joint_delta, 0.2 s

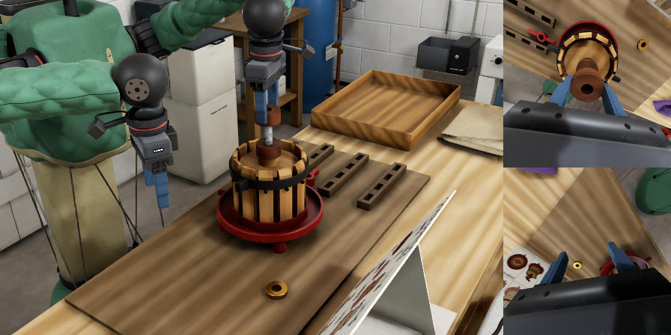R joints 115 49 -104 93 -74 95 -24, 818 -320 1115, 0 0 -100, -92 40 0, 74. L joints 123 21 -110 86 120 -86 79, 811 -8 1158, 0 1 -100, 34 -94 -1, 54. Torso joints 573. Camera 1528 -812 1629, -60 63 -49, 73 68 -3

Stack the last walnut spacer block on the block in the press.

L500499501499500500501490
